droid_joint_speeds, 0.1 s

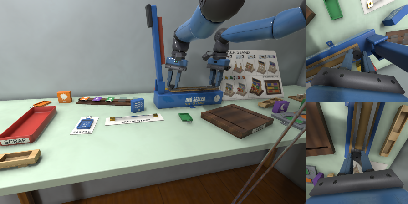R joints -17 28 54 0 -83 86, 572 -65 106, 0 0 -100, 93 36 0, 27. L joints -9 25 59 -8 -86 -24, 572 170 107, -1 14 -99, 56 82 11, 27. Torso joints 845. Base. Camera -108 446 299, 90 -24 -37, -25 -97 3

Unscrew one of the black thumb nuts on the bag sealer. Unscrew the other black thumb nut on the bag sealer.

[0.00, 0.00, -0.01, -0.01, 0.01, -2.19, 0.81, 0.00, 0.00, 0.00, 0.01, 0.00, 2.16, 0.81, 0.000, 0.000, 0.000, 0.00]
